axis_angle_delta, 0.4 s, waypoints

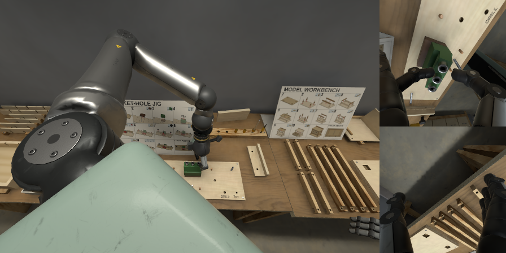R 519 -432 121, 0 0 -100, 0 100 0, 126, tips 0 -75 145, 23 74 147, 0 74 147, -23 74 147. L 333 194 127, -21 -16 -97, -48 -84 24, 25, tips 0 23 129, 23 -95 136, 0 -20 131, -23 -97 133. Base. Head 42 53. Camera 111 49 736, 45 40 -80, 67 -75 0

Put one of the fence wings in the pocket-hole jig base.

right position: 0.0 0.0 0.0; rotation: -0.17 0.98 0.09 0.5; thumb: 0.0 0.0 0.0; index: 0.0 0.0 0.0; middle: 0.0 0.0 0.0; ring: 0.0 0.0 0.0
left position: 0.4 0.4 2.4; gripper: 2.5; thumb: 0.0 0.0 0.0; index: 0.0 -0.8 -0.7; middle: 0.0 0.1 -0.1; ring: 0.0 -0.5 -0.4
base: 0.0 0.0 0.0
head: -0.1 0.0
